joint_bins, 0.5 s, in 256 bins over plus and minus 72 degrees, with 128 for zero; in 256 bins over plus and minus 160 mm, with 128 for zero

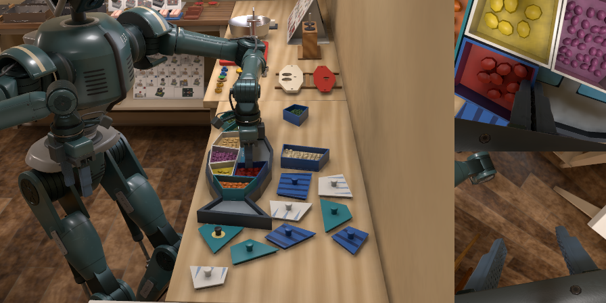R joints 82 83 -70 132 -83 99 -29, 314 -320 181, 0 0 -100, 98 -18 0, 61. L joints 73 40 -82 103 -103 90 -81, 449 154 57, 1 -1 -100, -60 80 -1, 2. Torso joints 363. Base. Camera 1282 -1077 847, -53 72 -45, 82 57 -4

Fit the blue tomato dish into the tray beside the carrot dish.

128 128 128 128 128 128 128 142 128 128 128 128 128 128 128 41 128 128 128 128
